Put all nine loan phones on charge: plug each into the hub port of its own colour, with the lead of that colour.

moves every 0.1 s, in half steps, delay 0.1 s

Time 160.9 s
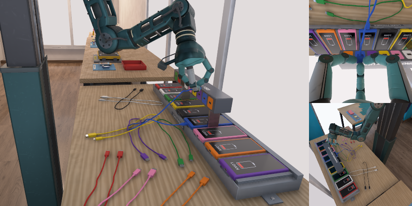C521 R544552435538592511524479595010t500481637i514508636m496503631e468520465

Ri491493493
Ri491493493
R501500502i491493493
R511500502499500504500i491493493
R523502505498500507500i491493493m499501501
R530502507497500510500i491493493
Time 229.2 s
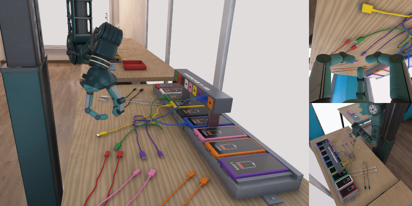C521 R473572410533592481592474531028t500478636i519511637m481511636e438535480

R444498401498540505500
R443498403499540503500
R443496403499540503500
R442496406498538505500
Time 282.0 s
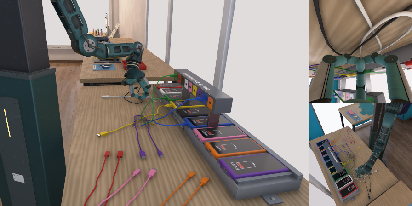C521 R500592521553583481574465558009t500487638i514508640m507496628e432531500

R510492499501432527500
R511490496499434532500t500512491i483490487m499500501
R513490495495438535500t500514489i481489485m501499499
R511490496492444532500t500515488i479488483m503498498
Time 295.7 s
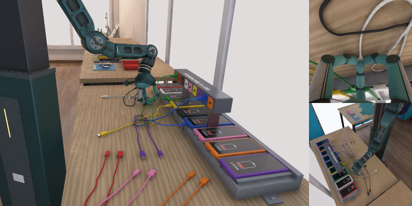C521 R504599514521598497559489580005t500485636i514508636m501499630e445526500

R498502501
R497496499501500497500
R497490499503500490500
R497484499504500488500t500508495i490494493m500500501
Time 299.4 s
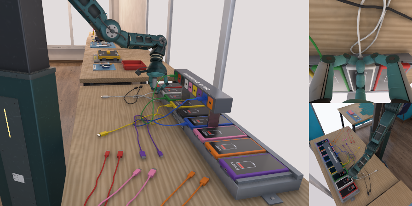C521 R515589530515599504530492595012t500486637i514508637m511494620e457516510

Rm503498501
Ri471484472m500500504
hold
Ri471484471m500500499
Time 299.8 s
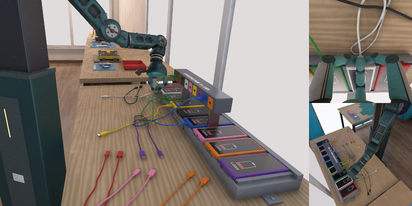C521 R515589530515599504530492595015t500486638i514508637m515491620e457515510

R507500502
hold
R505500502
Rt500523479m500500501
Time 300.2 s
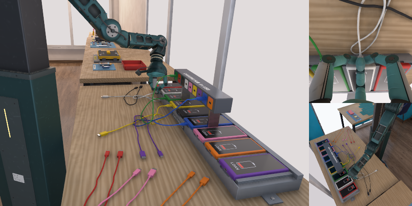C521 R515589530514599504530492595015t500486638i514508638m515491619e457515510

hold
R508498504
hold
R512498504
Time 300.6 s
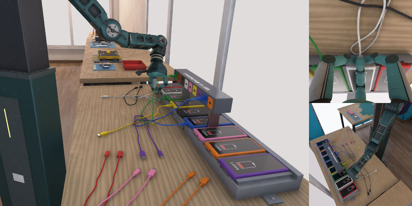C521 R515589530514599504530492595015t500486638i514508638m515492620e458515511

hold
R515498505
R517498507
R519498506
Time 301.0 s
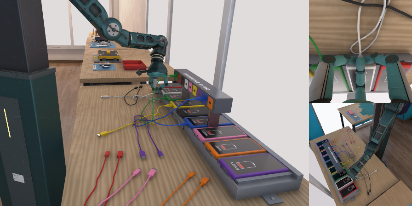C521 R516589530514599504530492595015t500486638i514508638m515492620e459514511

R515500505
R512498504
R510498503
R503498501
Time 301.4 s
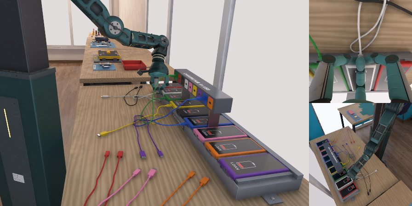C521 R517589530514599504530492595015t500486638i514508638m515492620e460513512

R496498499
hold
R496500499t500520482i474486476m498501503
Rt500517485i478488481m494503506
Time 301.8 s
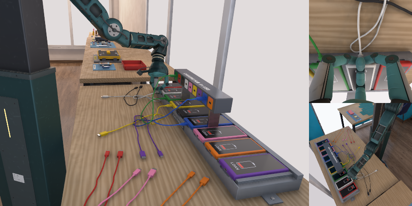C521 R516589530515599504530491595014t500486638i514508638m514492620e458514511

Rt500514489i482491486m491505508
Rt500513490i483492488m492505507
Rt500515488i481490485m497502502
Rt500508494i490495493m501499499
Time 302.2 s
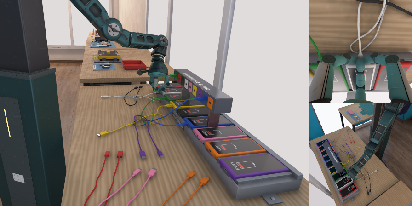C521 R516589530515599504530491595009t500486638i514508638m507496627e458514511

R500500500t500501500i499500500m503498497
R502500499499502498500t500499500i501500500m502499498
R500500500501502496500t500498500i502501500m500500499
R491496499502500489500t500497500i502501500m498501500
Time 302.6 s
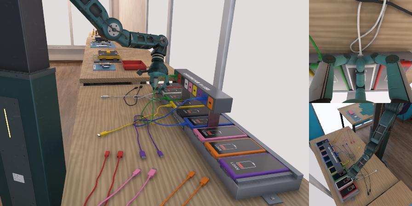C521 R516589530516599504530491595011t500485638i514508638m509495625e458515511

R479488495503500484500t500497500i503502500
R466476493505500477500t500493499i506504499m486508506
R456462490508500468500t500493499i507504499m477513509
R444454492510496461500t500496499i504503499m477513509
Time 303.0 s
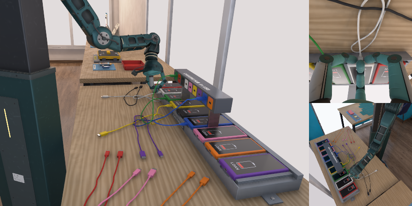C521 R511584529532594508528483594014t500478637i519511637m498501629e443526504

R430450499510488463500i501500499m484509506
R425454522507474472500i498499499m491505503
R439470557504452486500m496502502
R461486588499434498500
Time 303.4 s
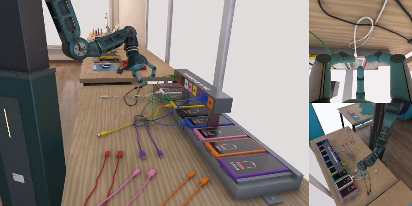C521 R497575534547586521505474596028t500477637i520511636m482510635e424534495

R479498603498428505500m499501501
R489504608496426506500
R490506610494426506500
R489504608491426505500
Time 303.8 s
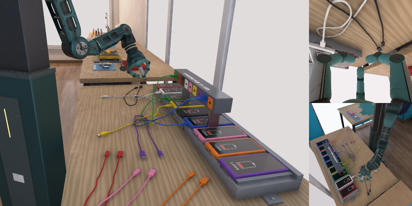C521 R493575557528588538456476587028t500477637i519511636m481511636e427532501

R489504608491428505500
R490514599492434503500
R493538577494448502500
R494554549498466501500
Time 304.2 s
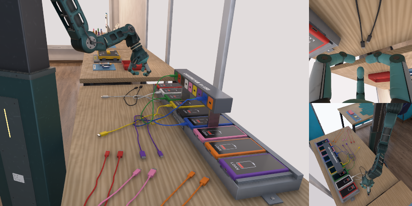C521 R490579577507591540422480559028t500477637i519511636m481511636e433527512

R496552520500486500500
R499538503
R499520498
hold
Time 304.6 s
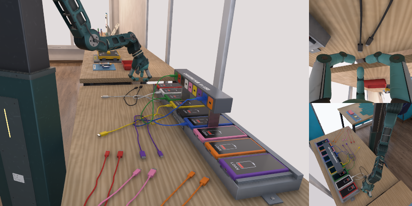C521 R490587580504591541419480554028t500477637i519511636m481511636e434526513

R499502498500500500500
hold
R500500500
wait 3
R503516508500502500500
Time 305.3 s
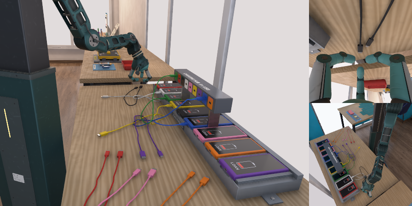C521 R490588580504591541419480554028t500477637i519511636m481511636e434526513

R504534518500504500500
R505540520
R503538514500502500500
R501528502
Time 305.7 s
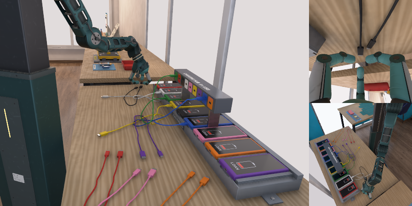C521 R491594583505591540420479556028t500477637i519511636m481511636e436524517

R499518492
R499508484
R498502482
R497500484
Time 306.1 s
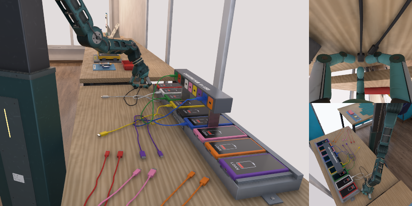C521 R490597581505591540420479556028t500478637i519511636m481511636e435525516

R497500491
hold
hold
hold
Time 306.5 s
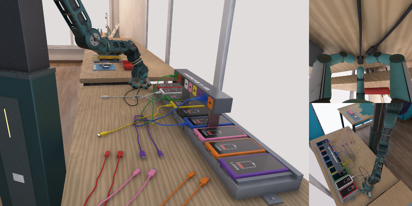C521 R490597579505591540420479556028t500478637i519511636m481511636e434525514

R497500499498500501500t500505499i496498500m504498500
R497502499496502499500
Rt500505500m504498500
Rt500504500i496498500m504498500
Ri496498500m504498500
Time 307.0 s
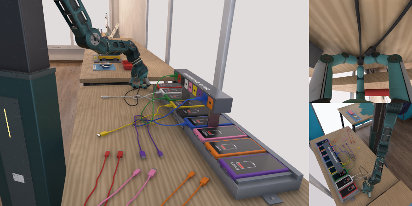C521 R490598579505592539420481557018t500483637i516509636m485509636e434525515

Rt500498500i501500500m504498500
Rm504498500
Rm504498500
Rm504498500
Rm504498500
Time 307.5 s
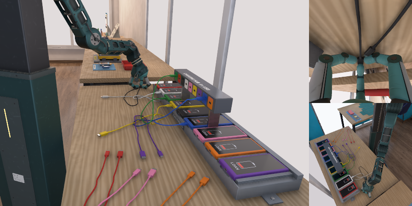C521 R490598579506592539420481557016t500481637i516509636m490506636e435525515

R499504498496500501500m504498500
R499506498492500503500m504498500
R499504498m504498500
R499500498t500505498i495497497m504498497
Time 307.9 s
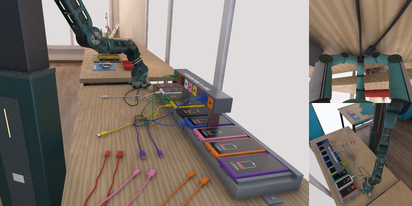C521 R490597579505593536420482558013t500481637i516509636m494503635e435524517

R499494498t500509495i489494493m508495493
R499484498t500512493i485491490m512493489
R500474500t500510494i488493492m507496494
R500472500i487493492m504498498
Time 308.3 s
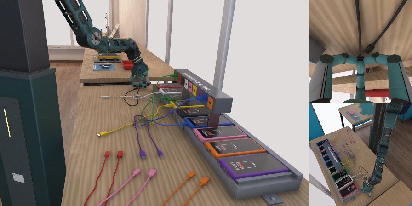C521 R490595579504593536420482558010t500483637i515509636m504498627e435525516

R500478500t500511493i487492491
R501488502i486492490
R500496500
R500498500t500511492i486492489
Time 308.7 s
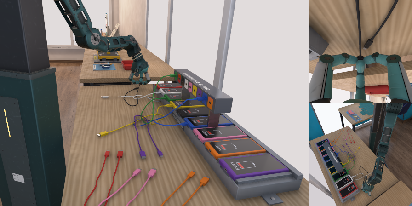C521 R490592579504593536420482558010t500483637i515509637m504497628e435525515

Rt500512492m501499499
Ri485492489
R499498498t500513491i484491488m502499498
R493484486500504500500t500513490i483490487m502499498
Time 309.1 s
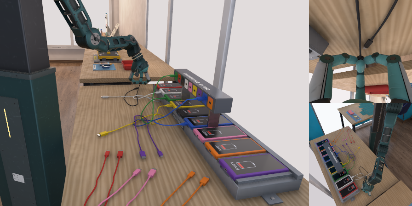C521 R490591578504593536420482558011t500483637i515509637m505497627e434525515

R485468469502512499500t500514490m502499498
R475456447502520499500i483490486
R469450430502526499500
R467454418502530499500
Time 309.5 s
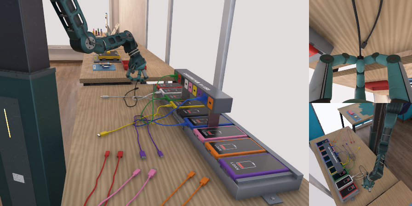C521 R485583569510593536428481567012t500483637i515509637m507496625e428530506

R466460414500534500500
R468462414500534500500
R472464412500534500500
R477464410504534499500
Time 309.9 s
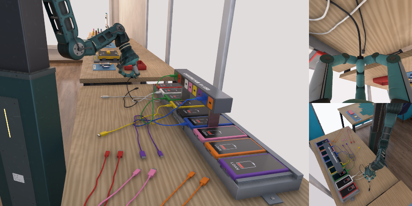C521 R479575551519592534446481582012t500483637i515509637m507496625e420534495

R483464409505534496500
R489466407507534495500
R495468406508534493500
R501468406509534490500
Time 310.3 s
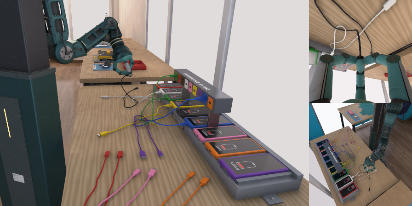C521 R476567531530590533467477592012t500483637i515509637m507496625e412536483

R504470408509532488500
R506470407509532488500
R511468409507532489500
R523468416505532490500
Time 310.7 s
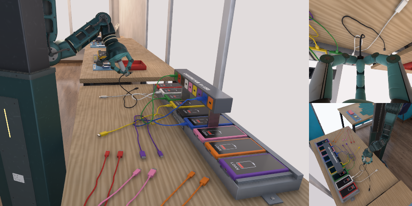C521 R478560511544584530487473595012t500483637i515509637m507496625e402536476

R538472425503528490500
R552476437502524493500
R563478450501518497500
R572480462500514500500
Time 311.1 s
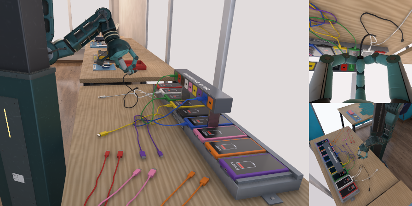C521 R488555498553582524503471596012t500483637i515509637m507496625e405536479

R576482469498512501500
R576484474498512501500
R576484474498510501500
R576484474498510501500
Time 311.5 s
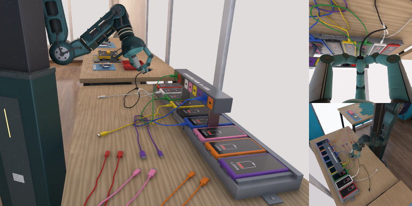C521 R504551491554582519511471595012t500483637i515509637m507496625e421535484

R574482474498510501500
R574484476499510503500
R573488479499510504500
R568494489498508507500
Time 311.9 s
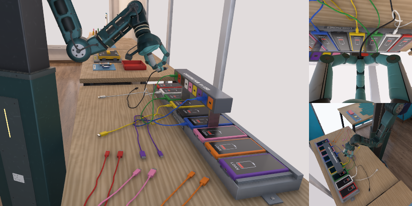C521 R520548486553583515518472594012t500483637i515509637m507496625e437531486

R562498495498504511500
R554502504496502514500
R548506509495502517500
R540508511495500515500
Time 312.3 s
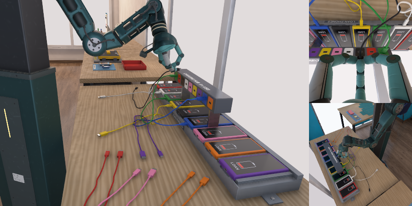C521 R531549486545589511523476595012t500483637i515509637m507496625e452525488

R532506508496500512500
R518504504498500507500
hold
Rt500514489i483491487
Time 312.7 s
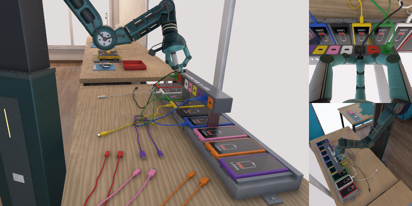C521 R536550487539591510524480595012t500483637i515509637m507496625e458521489

hold
hold
hold
R504504501494502502500t500513490i485492489m499501502
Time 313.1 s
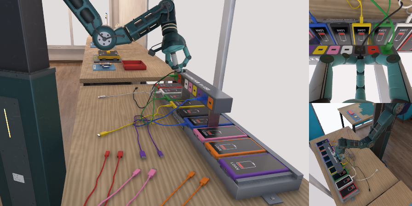C521 R536550487540591510524479595012t500483637i515509637m507496625e457521489

R509508501489502504500t500511491i487493491m497502503
R511510502491502505500t500510493i489494493m495503505
R510510503t500509493i490495494m495503504
R507508502499500503500t500508494i491495494m496502503
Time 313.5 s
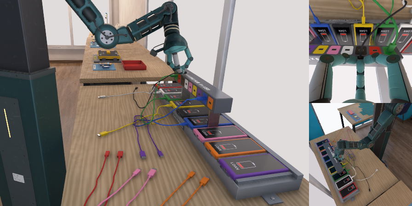C521 R538552487537593504526485595009t500483637i515509637m503498629e460519490

R504506501t500507494i492496494
R503504501501500502500t500506495m498501501
Ri492496495
Rt500505496i492496495m498501501
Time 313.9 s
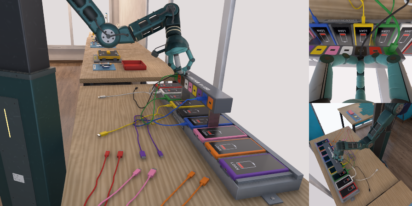C521 R538553488536593504526486596007t500483636i516509637m501500631e461519491

Ri493496495
Rt500505497i493497496m498501502
Rt500504498i494498497m498501502
R500502500t500503498i495498497m497501502
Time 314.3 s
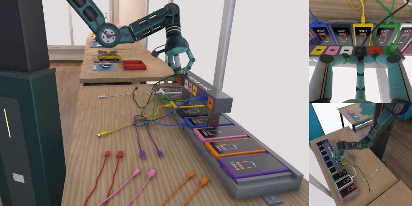C521 R538553488536593504526485595008t500483636i515509637m499501632e461519491

Ri496499497
R500502500i496499498m498501502
R500504500t500502499i497499498
R500506500i497499498m499501501
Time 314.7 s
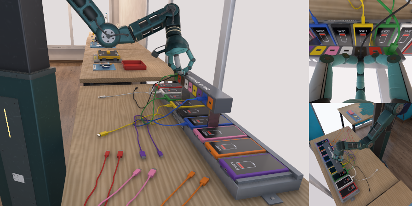C521 R538554488536593504526485595009t500483636i515509637m497502634e461519491

R500508500499500498500i497499498
R500512500i497499498m498501501
R500514500499500498500i497499498m498501502
R500516500501498497500i497499499
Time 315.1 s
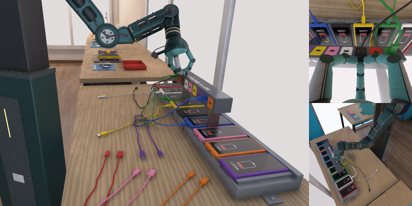C521 R538554488538593504526485595009t500483636i516509636m497502632e460519491

Ri497499499m497502504
Ri497499499
Ri497499498
Ri497499498
